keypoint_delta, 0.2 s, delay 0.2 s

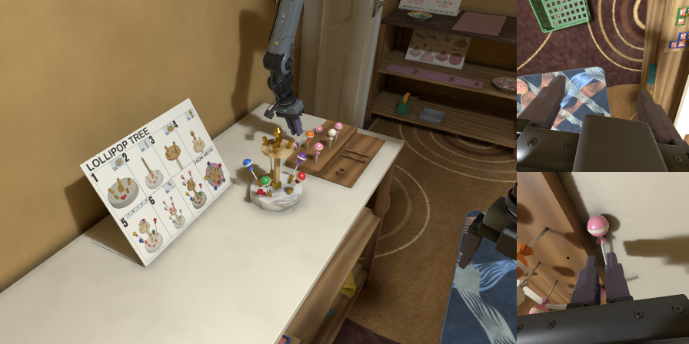R 143 752 1341, 32 94 7, -74 21 63, 13. L 376 506 445, 0 100 0, -68 0 73, 94. Base. Camera 814, 0 57 82, 100 -1 0

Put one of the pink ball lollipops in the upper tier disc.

R511535503 L500500500 B500500500
